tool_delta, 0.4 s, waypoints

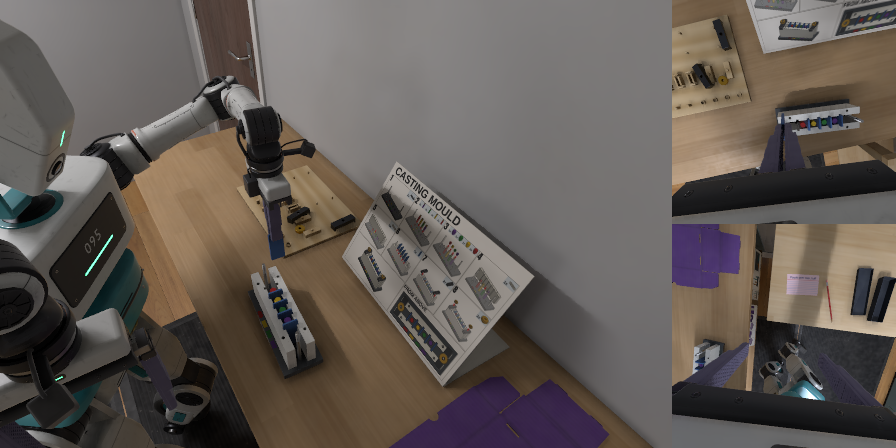R -268 509 206, 0 100 0, -85 0 -52, 128. L -132 617 661, 0 100 0, 46 0 -89, 5. Base. Camera 822, 0 67 75, 100 0 0

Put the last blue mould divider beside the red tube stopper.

R499500500500500499500 L467536526499500500495 B500500500
